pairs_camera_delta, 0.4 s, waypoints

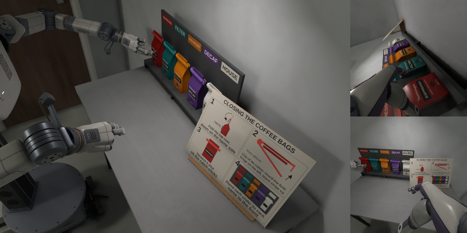R -221 56 760, -22 20 96, 94 -24 26, 96, tips 15 -13 123, 24 104 125, 6 106 125, -10 40 66, -21 39 59. L -149 -365 1390, 80 -4 60, -49 -62 61, 96, tips 15 13 123, 24 -106 124, 6 -107 125, -10 -40 66, -21 -39 59. Base. Camera 891, 1 -71 -71

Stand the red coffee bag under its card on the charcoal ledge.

R: position x=+0 y=+0 z=+0 thumb thumb_x=+0 thumb_y=+0 thumb_z=+0 index index_x=+0 index_y=+2 index_z=+0 middle middle_x=+0 middle_y=+0 middle_z=+0 ring ring_x=+0 ring_y=+0 ring_z=-1 little little_x=+0 little_y=+0 little_z=-1 | L: position x=-53 y=+2 z=-39 thumb thumb_x=+0 thumb_y=+1 thumb_z=+0 index index_x=+0 index_y=+0 index_z=+0 middle middle_x=+0 middle_y=+0 middle_z=+0 ring ring_x=+0 ring_y=-1 ring_z=-1 little little_x=+0 little_y=+0 little_z=-1 | base forward=+0 left=+0 turn_left=+0.0
